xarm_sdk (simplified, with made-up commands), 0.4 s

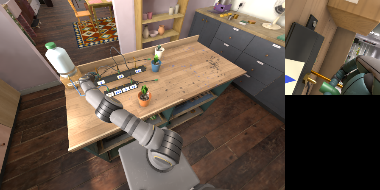R 726 160 67, 45 -74 -50, 85 52 0, 4, tips 16 26 91, 16 46 92, 5 38 53. Base. Head -25 52. Camera 8 128 631, 56 -26 -79, -42 -91 0
arm.set_servo_cartesian([726.0, 159.7, 66.9, -179.4, 60.2, 121.8])
arm.set_gripper_position(39)
arm.move_thumb(16.0, 25.5, 90.9)
arm.move_index(16.3, 45.9, 92.4)
arm.move_middle(5.2, 37.8, 52.7)
base.move(0.0, 0.0, 0.0)
head.move(-25.1, 52.1)

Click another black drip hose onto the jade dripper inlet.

arm.set_servo_cartesian([726.4, 160.6, 51.7, -179.4, 60.2, 121.8])
arm.set_gripper_position(0)
arm.move_thumb(16.7, 37.5, 85.1)
arm.move_index(17.7, 34.1, 85.3)
arm.move_middle(5.2, 37.8, 52.8)
base.move(0.1, 0.1, 0.0)
